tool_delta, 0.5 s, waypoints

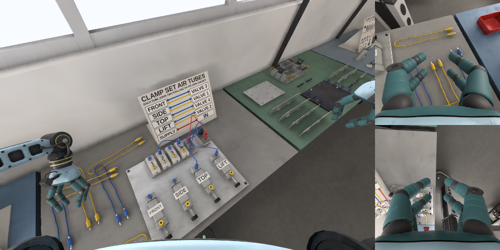R 539 379 323, -12 99 -8, 58 0 -82, 25, tips 19 -20 131, 19 21 131, -19 20 131, -19 -21 131. L -409 575 101, 17 67 -72, -97 0 -23, 40, tips 19 28 131, 19 -28 131, -19 -28 131, -19 28 131. Base. Head -1 52. Camera 733, 0 79 62, 100 0 0

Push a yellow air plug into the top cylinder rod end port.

R500500500500500500499i500500500r500500500 L457488570538519470501t500500500m500500500r500500500 B500500500
